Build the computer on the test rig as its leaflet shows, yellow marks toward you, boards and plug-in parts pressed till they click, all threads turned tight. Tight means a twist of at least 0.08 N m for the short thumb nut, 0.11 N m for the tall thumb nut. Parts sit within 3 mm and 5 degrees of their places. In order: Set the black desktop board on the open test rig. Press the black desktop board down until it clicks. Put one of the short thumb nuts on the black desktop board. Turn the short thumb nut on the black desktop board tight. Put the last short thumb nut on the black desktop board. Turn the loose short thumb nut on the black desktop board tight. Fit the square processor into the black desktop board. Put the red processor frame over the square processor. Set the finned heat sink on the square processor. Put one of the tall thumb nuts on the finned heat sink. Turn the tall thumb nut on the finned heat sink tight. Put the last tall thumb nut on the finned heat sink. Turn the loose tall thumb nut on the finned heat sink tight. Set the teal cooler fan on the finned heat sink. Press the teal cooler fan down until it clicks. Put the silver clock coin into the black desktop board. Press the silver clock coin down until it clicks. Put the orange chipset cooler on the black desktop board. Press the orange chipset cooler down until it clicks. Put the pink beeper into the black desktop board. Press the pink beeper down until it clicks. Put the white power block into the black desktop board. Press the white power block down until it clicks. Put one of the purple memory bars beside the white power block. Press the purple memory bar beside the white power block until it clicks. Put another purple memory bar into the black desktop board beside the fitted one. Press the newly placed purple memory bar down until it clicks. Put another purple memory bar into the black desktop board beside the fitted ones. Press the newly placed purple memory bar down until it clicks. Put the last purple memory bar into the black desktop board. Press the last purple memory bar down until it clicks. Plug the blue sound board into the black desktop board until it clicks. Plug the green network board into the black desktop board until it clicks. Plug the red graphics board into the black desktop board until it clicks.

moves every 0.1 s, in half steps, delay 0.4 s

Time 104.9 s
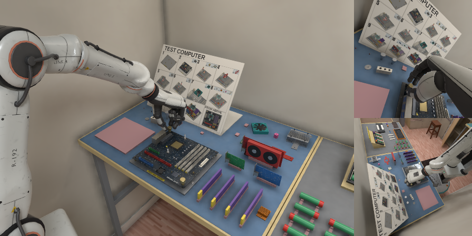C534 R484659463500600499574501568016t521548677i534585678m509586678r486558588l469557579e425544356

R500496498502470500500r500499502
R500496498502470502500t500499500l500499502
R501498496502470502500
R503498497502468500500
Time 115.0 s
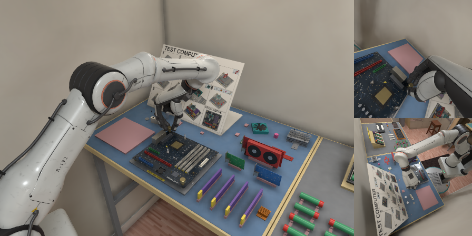C534 R485659464499600499415500553010t521550677i534580678m509582678r486557594l470556584e452565373

R498494498503580497500r500500496
R500494500503570497500t503516495r500501496l500501497
R500492500503558497500i498492497r500501496l500501497
R500492500501550496500
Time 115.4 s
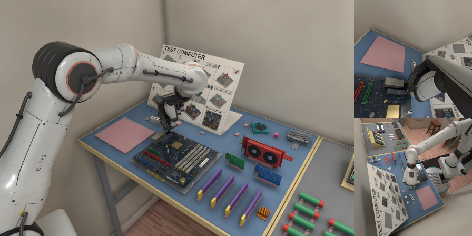C534 R484660464498600499458500591007t521552676i534580677m509581677r486557589l470556580e444554363

R500494500501542496500m500494498r500501497l500501497
R500492500500536498500
R500492500500532498500i498491497r499502498l500501498
R500494500500530498500
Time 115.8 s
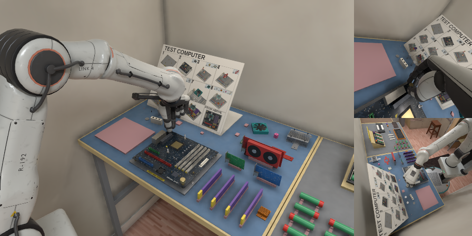C534 R484660463498600500514500599006t520553676i534580677m508580677r486558583l470558575e433545355

R500492502500530498500
R500492502500530498500r500502499
R500492500500530498500
R500492500500530498500
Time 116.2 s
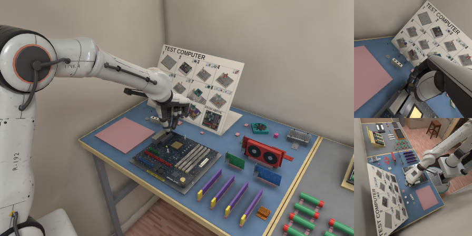C534 R484660463498600500541501591006t521552676i534580677m508580677r486559581l469559572e429544354

R500494502498534498500
R500494502498538500500
R500494502500548500500
R500494500500560498500
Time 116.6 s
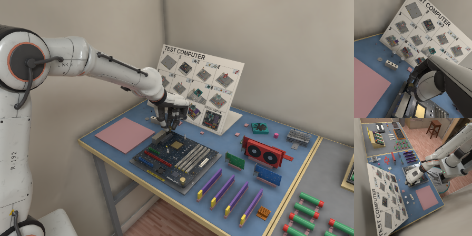C534 R484660463499600500561501579006t520552676i534580677m508580677r486561580l469559572e427544354

R500492502498568498500
R502494502498578498500
R502494500498588500500
R502494500498592500500
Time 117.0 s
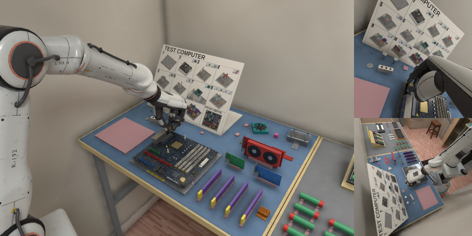C534 R484660463498600500580501560006t520552676i534580677m508580677r486561580l469559572e425544357

R502494500496594499500
R502494500496578499500t504517494
R502494498498544500500
hold
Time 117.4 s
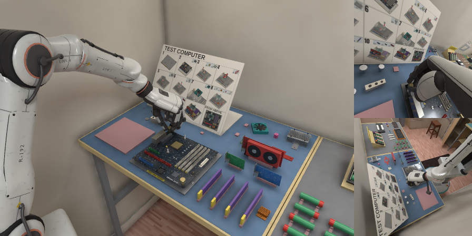C534 R484660464499600501600501497006t520552676i534579677m508579677r486561580l469559572e424552371

hold
hold
R502494498500498500500t503510497i499495499m500497499
R502494498500496500500t500502500i500499500m500499500
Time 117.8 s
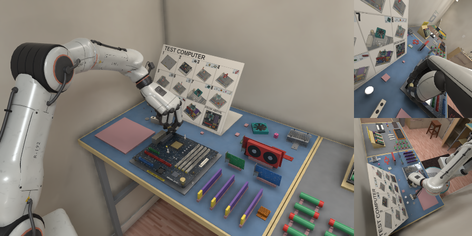C534 R484660464500600501588501453006t520552676i534580677m508579677r486561580l469559572e426560381

R502492498500486500500t500499500i500501500m500501500
R500492498500472498500t500499500i500502500m500502500
R501492496500444498500t500499499i500502499m500502499
R501492496500420500500i500503500m500502500
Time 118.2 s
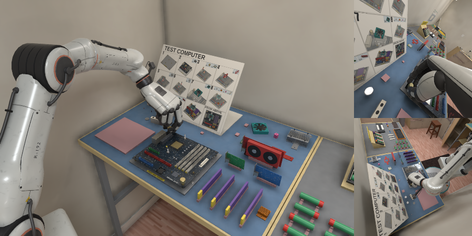C534 R484660464500600500589501454007t520551676i534580678m508580677r486561580l469559572e426560381

R499492496500408500500t500499500i500502500
R499496496500408500500m500501500
R497498493502414498500
R499496494502428498500t501501500i500501500m500502500r500497504l501498505
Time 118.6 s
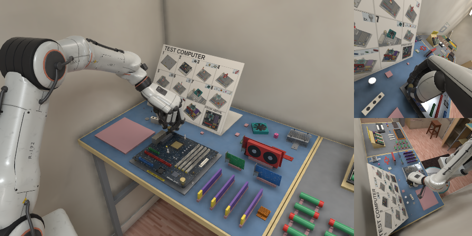C534 R485659464500600500600500492013t520548676i534582677m508582677r486561580l469559572e424552371

R499496494502438500500t501500500i500502500r500496505l500498504
R501496496502448502500r500498509l501498508
R503498497502458500500r500500506l500499505
R503498497502464500500m501501500r500500503
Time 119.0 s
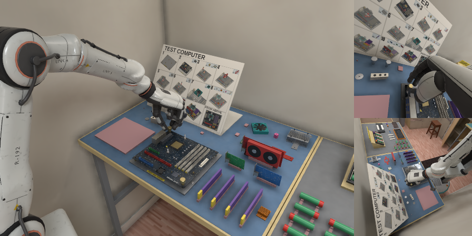C534 R484659464500600499585500553014t520548676i534583678m508583677r486560581l469558573e424545358

R501498496502468500500r500500503l500500502
R501496496502470502500l501500502
R501498496502470502500r500500503l501500502
R501498496502470502500r500500502l501500502
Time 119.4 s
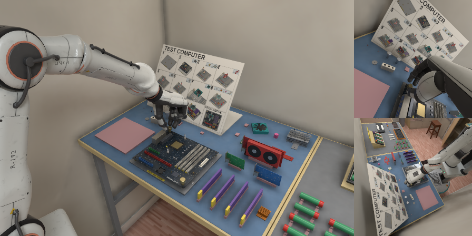C534 R484659464500600499562501578016t521548676i534585678m508585677r486558589l469556580e426544355

R501498496502470500500r500499502
R500498498500468500500l500499502
R498500498500462502500
R498498498502458502500
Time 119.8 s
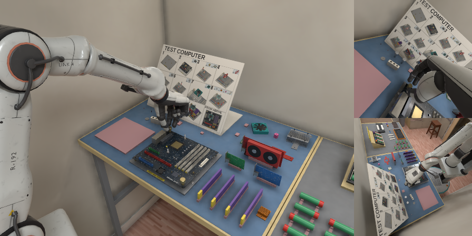C534 R484658463500600500542500591016t521548676i534585678m509586677r486558592l470556583e429544354

R500498498502452502500
R500496498502444502500
R500498498500434502500
R500498498500424502500
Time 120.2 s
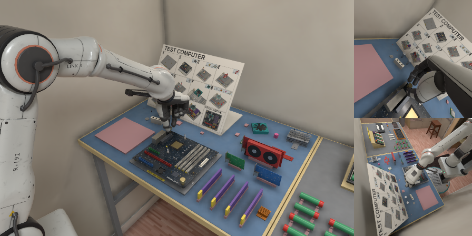C534 R484658463500600500516500599016t521548676i534585678m509586677r486557594l469555585e432545355

R500500498499416504500
R500502498499410504500
R500502498499408504500
R500504498498412502500
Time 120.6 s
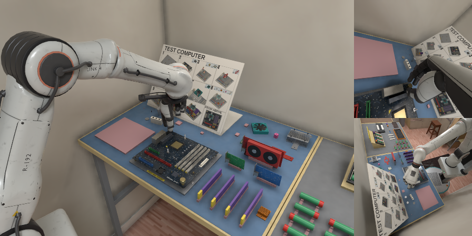C534 R484658464501600500467500594016t521548676i534585678m509586677r486557594l469555585e441551360

R500504498498418502500
R498502498497444503500
R498502498
hold
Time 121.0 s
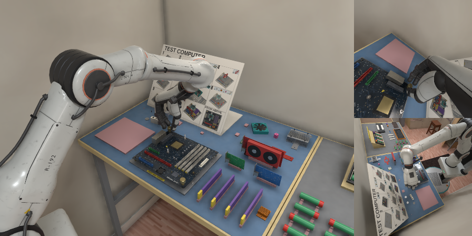C534 R485658464501600501415500553016t521548676i534585678m509586677r486557594l469555585e452565373

R499498496498500502500
hold
R500498498
Rt500501500m500499500
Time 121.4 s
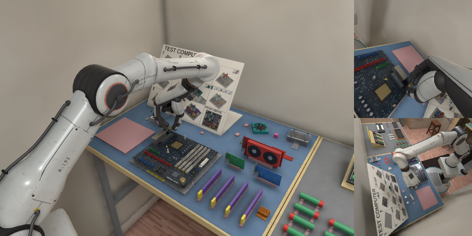C534 R485659464500600501405499531016t521548676i534585678m509586677r486557594l469555585e455573379

Rt500504500i499496500m500496500
R498498498500502500500
R498498498500508500500t500504500i500496500m500496500
R498498498500518500500t500499500i500496500m500501500
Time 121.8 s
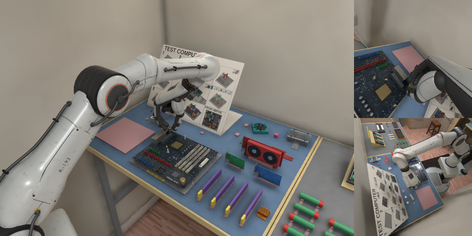C534 R485659464499600500405499531016t521548676i534585678m509586677r486557594l469555585e455574379

R501498496500542500500t500502500i500501500m499500500
R499498496502568500500t501509497i499498499m499496498r500501498l501501498
R499496496502584498500t502516495i499495498m499493497r500500496l501501496
R498494498502590498500t503518494i498492497m500492497r500500496
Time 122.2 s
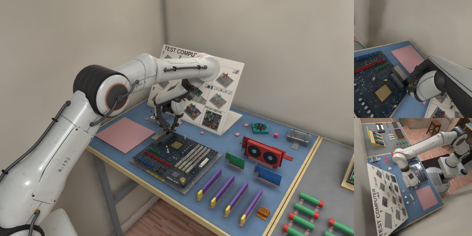C534 R484659464499600500407500537011t521550677i534581678m509582678r486557594l469555585e455572378

R498494498502590498500i498492497r500500496l501501496
R498494498504586499500t503517494i498492497r500500496l501501496
R498494498505580497500r500500496
R498492500503568497500r500501496l500501497
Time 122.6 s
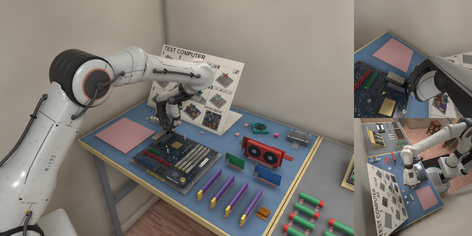C534 R485659464499600498443501582007t521552676i534581678m508580677r486557590l470556581e447557366

R500492500501558496500r500501496l500501497
R500494500501548496500
R500492500501544496500t504517495r499501497l500501497
R500492500500538498500
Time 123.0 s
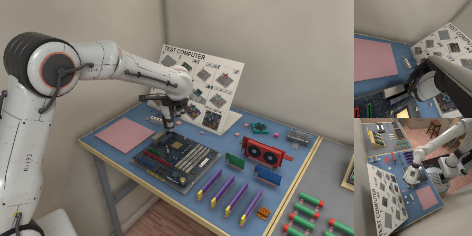C534 R484660463498600500499500600007t520552676i533581677m509580677r486557585l470557577e436547357

R500492500500534498500r499502498l500501498
R500492500500532498500
R500492500500530498500
R500492500500530498500r500502499
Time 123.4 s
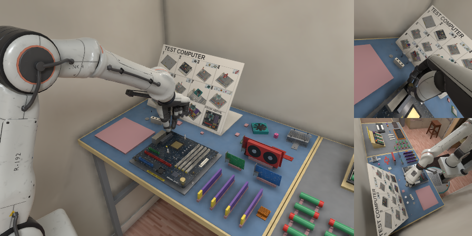C534 R484660463498600499533501594007t520552676i533581677m509580677r486558581l469559573e431545355

R500492502500530498500
R500492502500530498500
R500492502500534498500
R500492502500540498500
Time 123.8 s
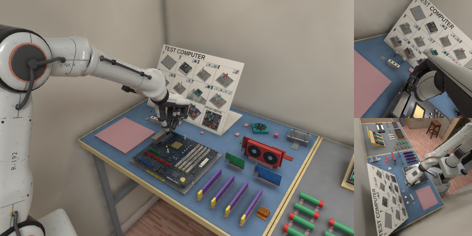C534 R484660463498600500554501584007t520552676i533581677m509580677r486560580l469559573e428544354

R500494502500550498500
R502494502498560498500
R502492502498568498500
R502492500498580500500
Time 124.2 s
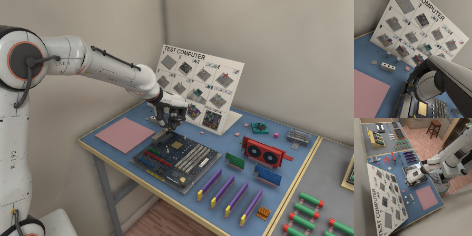C534 R484660463498600500575501567007t520552676i533581677m509580677r486561580l469559572e426544356

R502494500498588500500
R502494500498592498500
R502494500498594500500
R502494498498576500500
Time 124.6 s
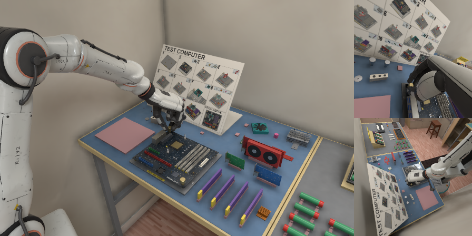C534 R484660463498600501598501521007t520552676i533581677m509580677r486561580l469559572e424547364

R502494498498538500500
Rt505517494i498492497
hold
hold
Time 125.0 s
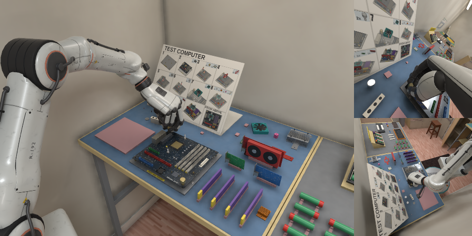C534 R484660464499600501593501462007t520552676i533581677m509580677r486561580l469559572e425556376

Rt503510497i499495498m500497498
R503492497498496500500t500501500i500499500m500499500
R503492497498486500500t500499500i500501500m500501500
R500492498500472498500t500499500i500502500m500502500
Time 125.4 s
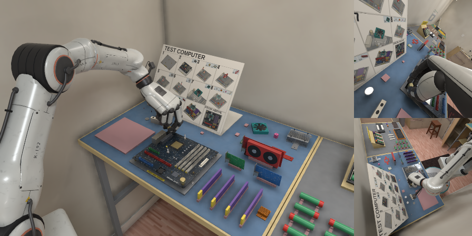C534 R484660464499600501588501453007t521552676i533581677m509580677r486561580l469559572e426560381

R500492498500446498500t500499500i500503500m500503500
R501492496500422500500t500500499
R499494494500408500500i500501500m500502500
R497496493502406500500t500500499m500501500
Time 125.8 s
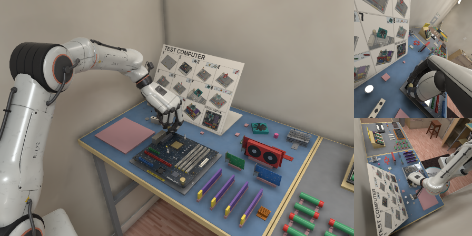C534 R484659464500600500592500460011t520549677i533582678m509581677r486561580l469559572e426559380

R497498495502414500500i500499500
R501496496502428500500t500499500i500501500m500501500r500499502l500499502
R501496496504440501500r500500505l501497508
R501498496504450501500t501499501r500498506l500499506
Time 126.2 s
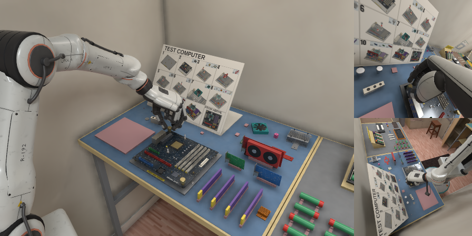C534 R484659464500600499596500527014t521548676i533584677m509584677r486561580l469559572e424547363

R501498494502458500500m500501501r500495506l500499503
R501498496502464500500r500496506l500500502
R501498496502468500500r500499506l501500502
R501498496502470502500l501500502
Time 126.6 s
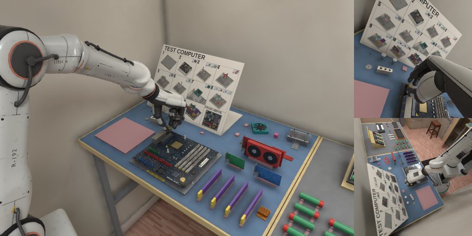C534 R484659464500600499573500569016t521547676i533585677m509585677r486560585l469557578e425544356

R501498496502470502500l501500502
R501498496500470500500l500500502
R501498496500470500500l500499502
R500498498502468502500
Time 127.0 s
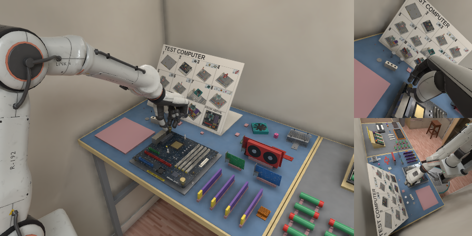C534 R484659464500600500552500585016t522548677i533585678m509586678r486557592l469557581e427543354

R500498498502464502500l501499501
R500498498502458502500
R498498498502452502500r500500501l501500501
R500496498502444502500
